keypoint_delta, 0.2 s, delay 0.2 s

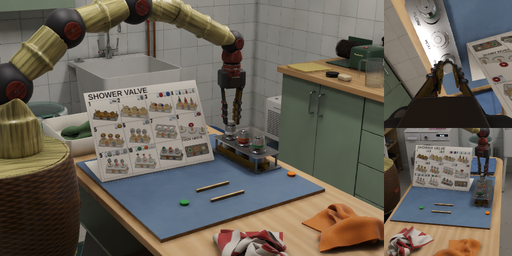R 145 608 1893, 1 100 0, -96 1 -27, 26. Base. Camera 755, 0 32 95, 100 -1 0

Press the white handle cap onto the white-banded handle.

R500504500489500496509499502 B500500500
